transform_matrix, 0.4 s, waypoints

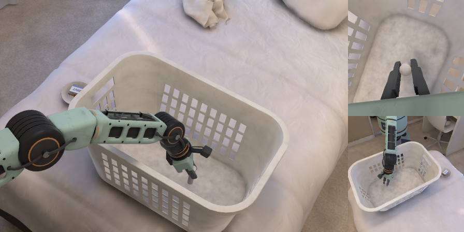R 822 238 111, 42 -13 -90, -23 -97 4, 19. Camera 477 -511 1423, 20 58 -79, 97 -22 8
matrix: 0.879 -0.230 0.418 0.822 -0.191 -0.972 -0.134 0.238 0.438 0.038 -0.898 0.111; gripper: 0.019

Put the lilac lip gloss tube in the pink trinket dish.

matrix: 0.886 -0.211 0.413 0.773 -0.173 -0.977 -0.128 0.304 0.430 0.042 -0.902 0.256; gripper: 0.000
